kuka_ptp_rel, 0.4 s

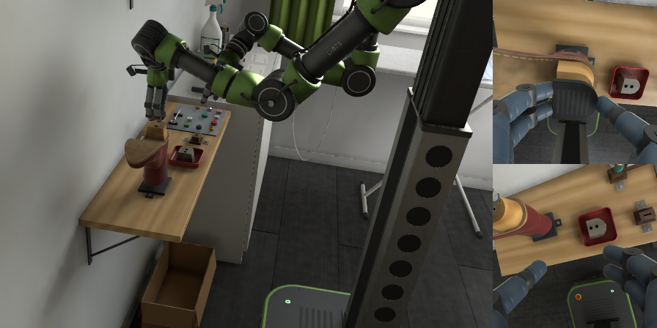R joints -3 -7 122 44 -81 104, 498 -112 1052, 38 11 -92, -17 -97 -18, 60, tips 0 -39 146, 12 37 146, -12 38 147. L joints -15 29 77 38 -94 110, 618 12 1037, 0 2 -100, -2 -100 -2, 41, tips 0 30 145, 12 -28 146, -12 -28 146. Torso joints 772. Camera 278 1272 1674, 5 -86 -52, -99 -12 10

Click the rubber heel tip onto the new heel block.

R: PTP_REL {A1 -0.04, A2 -0.04, A3 0.08, A4 -0.03, A5 0.01, A6 0.04}
R: GRIP(60.0)
L: PTP_REL {A1 0.30, A2 -0.29, A3 -0.10, A4 0.45, A5 0.29, A6 -0.47}
L: GRIP(25.9)
